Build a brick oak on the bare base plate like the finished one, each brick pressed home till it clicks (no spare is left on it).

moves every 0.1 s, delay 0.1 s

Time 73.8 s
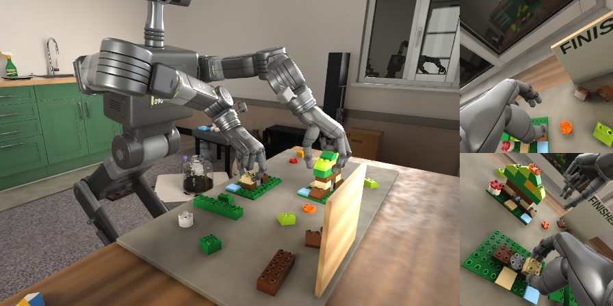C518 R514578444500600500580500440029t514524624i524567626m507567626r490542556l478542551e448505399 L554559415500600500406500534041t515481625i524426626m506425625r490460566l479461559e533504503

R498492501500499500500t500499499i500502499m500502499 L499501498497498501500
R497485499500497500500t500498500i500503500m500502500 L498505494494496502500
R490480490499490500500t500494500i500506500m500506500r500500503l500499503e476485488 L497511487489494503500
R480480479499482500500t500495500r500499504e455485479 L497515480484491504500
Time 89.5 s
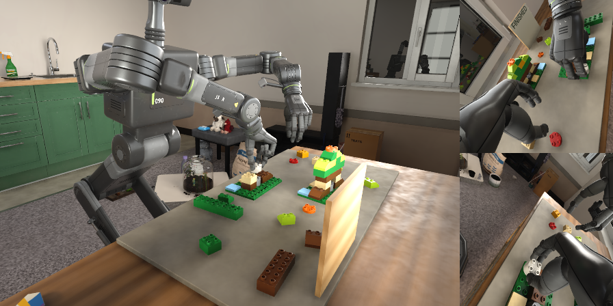C518 R521580469499600500561500579023t514526624i523564625m505565625r490543556l478542551e452503402 L552565495500600499487501599041t515481625i524425625m506425626r490460566l478460559e544506596

L499515502501505500500
L499508500500503500500
L499504500
hold
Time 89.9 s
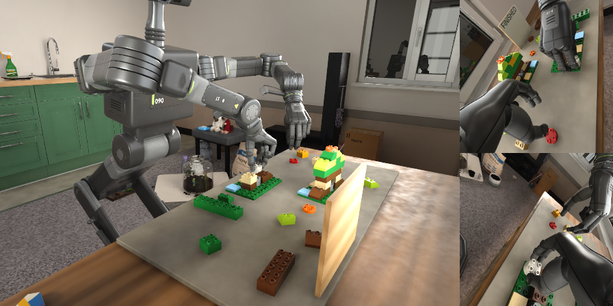C518 R521580469500600500561500579023t514526624i523564625m505565625r490543556l478542551e452504402 L553570495500600500493500600041t515481625i524425625m506425626r490460566l478460559e544508596

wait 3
L498499499
R497499499 L497498498
hold
hold
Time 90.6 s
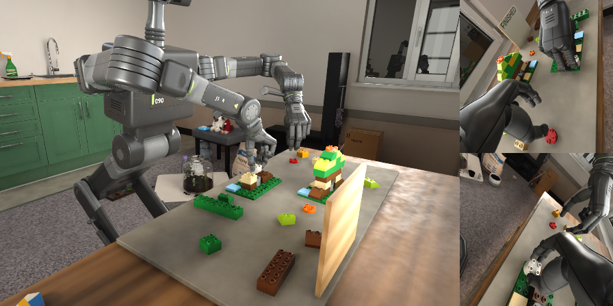C518 R520580469500600500561500579023t514526624i523564625m505565625r490543556l478542551e452504402 L552570495500600500493500600041t515481625i524425625m506425626r490460566l478460559e544508595

L499499500
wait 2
Lt500501500i500498501m500501499
Lt500507501i499491502m499510495
Lt500518501i496480501m499522480
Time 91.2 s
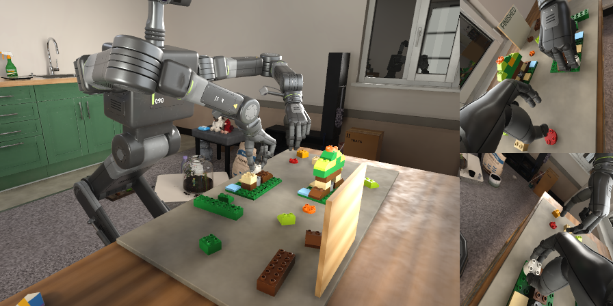C518 R520580469500600500561500579023t514526624i523564625m505565625r490543556l478542551e452504402 L552570495500600500493500600043t515483625i524422626m506428624r490460566l478460559e544508595

Lt500525499i495475498m500528461
Lt500524497i494479496m501520457
Li495488497m501508472
hold
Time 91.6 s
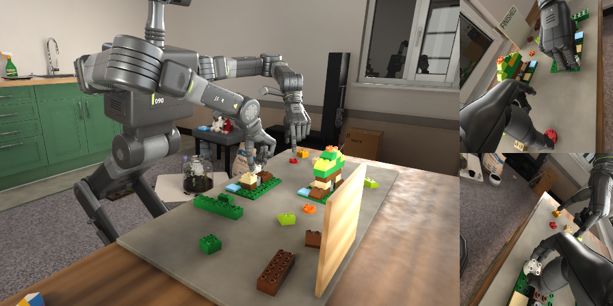C518 R520580469500600500561500579023t514526624i523564625m505565625r490543556l478542551e452504402 L552570495500600500493500600070t515510623i517395624m506456578r490460566l478460559e544508595

Lm500500496
hold
R500499500 Lt500489502i499506502
R501499500 Lt500484502i499511502
R501499499 Lt500484498i500512501
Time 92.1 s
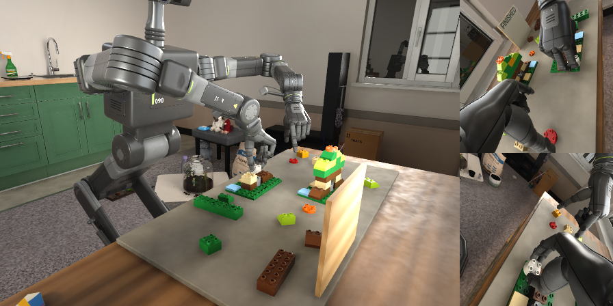C518 R521580469500600500561500579023t514526624i523564625m505565625r490543556l478542551e452504402 L552570495500600500493500600065t515507624i515397625m506456574r490460566l478460559e544508595

R501500499 Lt500489494i500512498
R500502499 Lt500490487i500510492
R499503500 Lt501490485i500512484
R499504500 L500501502t500495491i501511485
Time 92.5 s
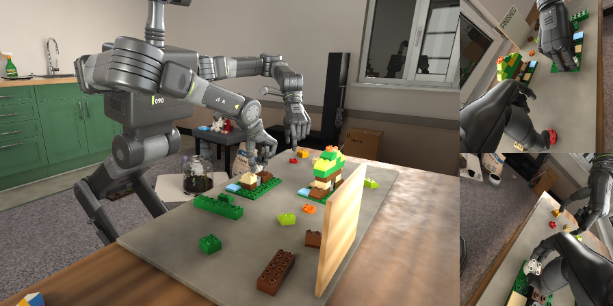C518 R521581469499600500561500579023t514526624i523564625m505565625r490543556l478542551e452505402 L552570495500600500493500600039t515489616i515415621m506456574r490460566l478460559e544508595

R499504500 L503505505t500495493i500503492
R499505500 L508511511t500497497i501503497
R498507499 L512517518t500496499i500503500m500500499r500500499
R498509499 L513521520t500499500i500501499m500501500r500501500
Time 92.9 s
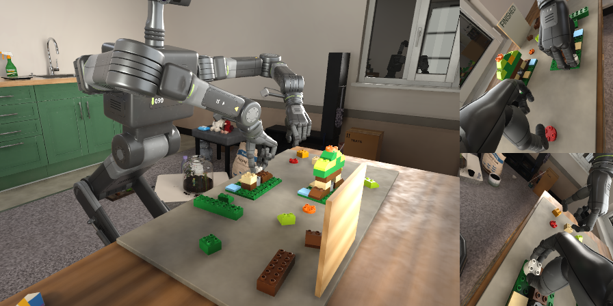C518 R521582469500600500561500579023t514526624i523564625m505565625r490543556l478542551e453506402 L555573498500600500493500600029t516483607i516423609m506456574r490460566l478460559e542510598

R498510499 L509520514t500497499i500502498m500500499r500500499
R498509499 L504516507t500500499i500500499m500500501r500500501
R498509498t504532488i499485495m500485494 L501510502
L500505500
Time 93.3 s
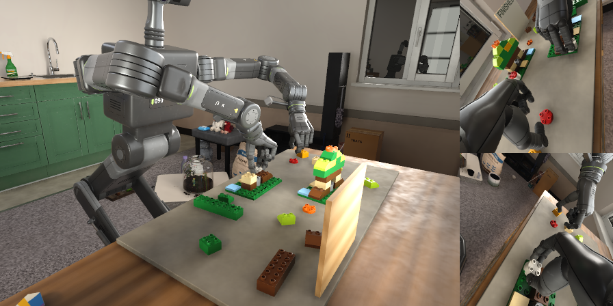C518 R521583469500600500561500579023t514526624i523564625m505564624r490543556l478542551e453506402 L558581503500600500493500600025t516481606i516424607m506456574r490460566l478460559e541512600

L499502499
L499501499
hold
hold
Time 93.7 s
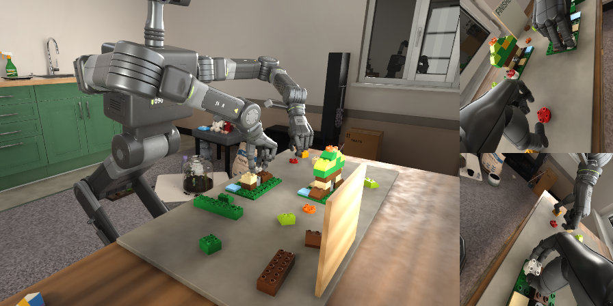C518 R521583469500600500561500579023t515526624i524563625m506564624r490543556l478542551e453506402 L558583503500600500493500600026t516482606i516424608m506456575r490460567l478460559e542512600

hold
hold
hold
L500499499
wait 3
L500503499
L500508499
L499513500
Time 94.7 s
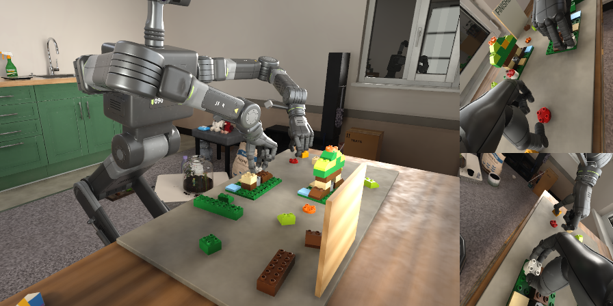C518 R521583469500600500561500579023t515526624i524563625m506564624r490543556l478542551e453506402 L558584503500600500493500600026t516482606i516424608m506456575r490460567l478460559e542513599

L499515500
L500513500
L500509499
L499506499
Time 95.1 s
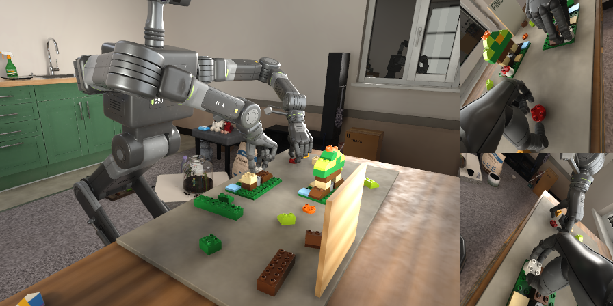C518 R521583469500600500561500579023t515526624i524563625m506564624r490543556l478542551e453506402 L558589503500600500493500600026t516482606i516424608m506456575r490460567l478460559e542514598

L499504499e502498497
hold
L500500500
hold
